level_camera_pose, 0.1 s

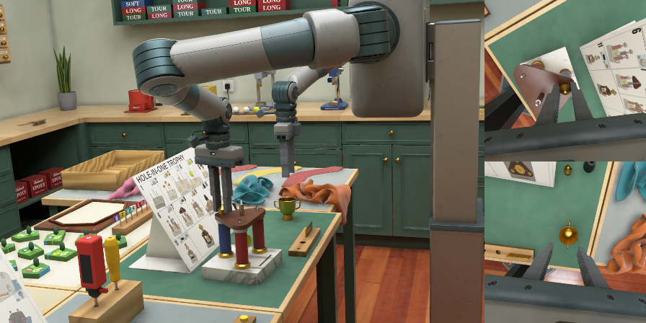R 122 474 1917, 0 100 0, 33 0 94, 52. L -81 469 1543, 0 100 0, -81 1 59, 24. Base. Camera 642, -1 22 98, 100 6 0
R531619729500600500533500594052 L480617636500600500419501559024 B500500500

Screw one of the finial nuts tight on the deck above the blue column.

L480618636500600500455500590000
